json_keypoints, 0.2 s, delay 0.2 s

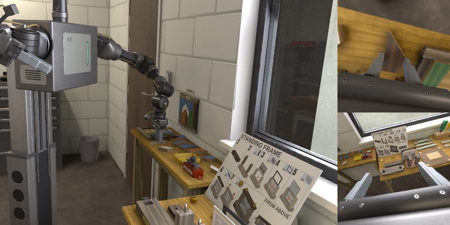R 349 -509 481, 75 44 -50, 54 -84 7, 110. L 375 445 29, 0 0 -100, -61 79 0, 44. Base. Camera 871 -1220 558, -25 94 -21, 96 27 5
{"right": {"points": [259.3, -562.7, 540.8, 313.5, -455.0, 477.0, 384.0, -563.9, 485.4]}, "left": {"points": [374.6, 444.2, 149.4, 355.1, 470.2, 29.4, 394.5, 419.1, 29.3]}, "base": [0.0, 0.0, 0.000]}

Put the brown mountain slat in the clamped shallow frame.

{"right": {"points": [259.3, -562.7, 540.8, 313.5, -455.0, 477.0, 384.0, -563.9, 485.5]}, "left": {"points": [374.6, 444.4, 172.5, 359.0, 467.0, 52.5, 390.8, 422.7, 52.4]}, "base": [0.2, 0.0, 0.000]}
